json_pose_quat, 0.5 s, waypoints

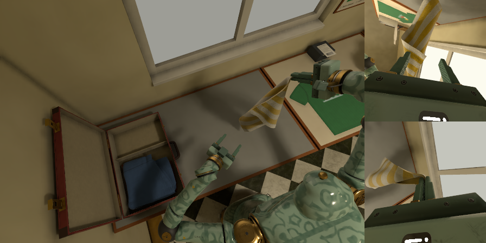R 577 -104 574, 76 20 -61, 63 1 78, 3. L 497 135 314, 47 -84 -28, 87 49 1, 70. Base. Camera 324 379 1110, 41 -8 -91, -34 -94 -7
{"right": {"position": [0.577, -0.104, 0.574], "rotation": [0.240, 0.602, 0.667, 0.368], "gripper": 0.003}, "left": {"position": [0.497, 0.135, 0.314], "rotation": [0.520, 0.406, 0.689, -0.301], "gripper": 0.070}, "base": [0.000, 0.000, 0.000]}

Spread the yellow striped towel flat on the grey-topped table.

{"right": {"rotation": [0.240, 0.602, 0.667, 0.369], "gripper": 0.000}}
